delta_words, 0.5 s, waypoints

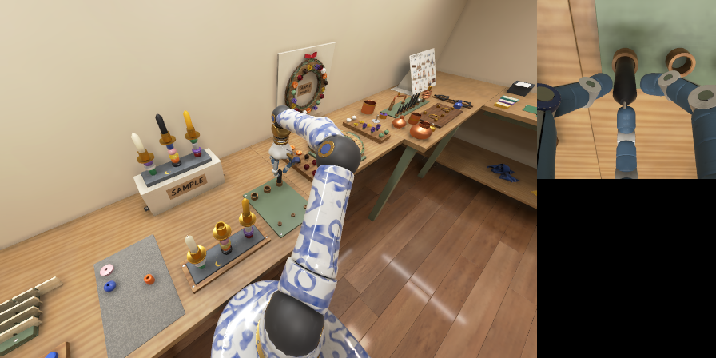R 47 593 673, 0 100 0, -99 0 -13, 29, tips 0 -22 146, 19 11 147, -19 11 147. Base. Camera 683, 0 69 72, 100 0 0

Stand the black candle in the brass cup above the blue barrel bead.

R down 14 tipaway 0 close 2t500502500i498499500m502499500 B500500500
